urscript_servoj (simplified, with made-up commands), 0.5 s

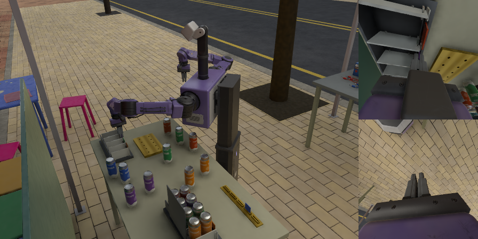R joints 116 98 82 129 48 135 -125, 349 -390 231, 0 -1 -100, 96 30 0, 7. L joints 103 39 60 86 -48 -97 31, 531 246 74, -15 13 -98, -64 -77 0, 3. Torso joints 736. Base. Camera -505 1496 1057, 38 -78 -49, -91 -41 -6
right: servoj([2.0312, 1.7065, 1.4225, 2.2504, 0.8411, 2.3491, -2.1777])
right: rq_move(235)
left: servoj([1.7936, 0.6808, 1.0474, 1.4962, -0.8388, -1.6898, 0.5496])
left: rq_move(248)
set_torso([0.736])
set_base([0.000, 0.000, 0.0000])

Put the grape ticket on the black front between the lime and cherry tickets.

right: rq_move(231)
left: servoj([1.7922, 0.6801, 1.0468, 1.4959, -0.8403, -1.6878, 0.5492])
left: rq_move(207)
set_base([0.000, 0.000, 0.0002])
